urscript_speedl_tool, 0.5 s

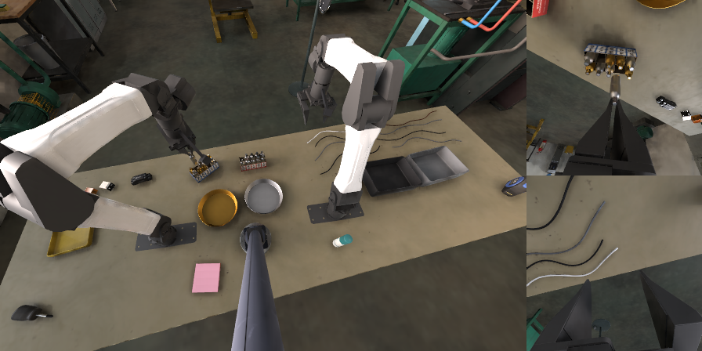R 208 512 530, -1 100 -3, -99 -2 -16, 75. L -250 485 355, -22 94 26, -78 -1 -63, 7. Camera 627, 0 88 48, 100 0 0

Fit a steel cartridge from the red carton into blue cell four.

speedl(in_tool([0.000, 0.000, 0.000, 0.00, 0.00, 0.00]), a=5) # right
rq_move(0) # right
speedl(in_tool([0.004, 0.010, 0.030, 0.01, 0.01, -0.01]), a=5) # left
rq_move(255) # left
